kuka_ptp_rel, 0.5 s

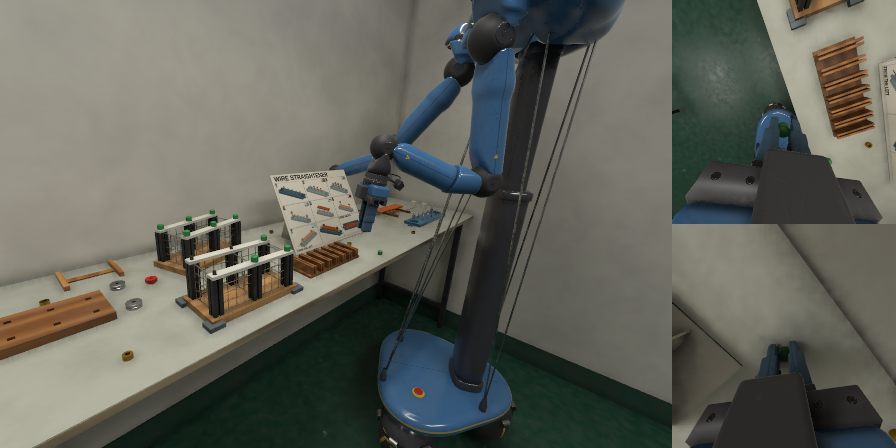R joints 14 30 38 7 -62 -47, 591 -318 17, 14 8 -99, 49 -87 0, 17. L joints 19 -15 126 -2 -102 11, 347 314 180, 13 8 -99, 50 -86 0, 17. Torso joints 820. Base. Camera 286 1151 439, 16 -94 -30, -98 -19 7

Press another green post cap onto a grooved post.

R: PTP_REL {A1 0.01, A2 -2.58, A3 7.64, A4 -0.30, A5 -4.98, A6 0.68}
R: GRIP(0.1)
L: PTP_REL {A1 0.10, A2 -0.08, A3 0.08, A4 0.04, A5 0.02, A6 -0.08}
L: GRIP(0.0)
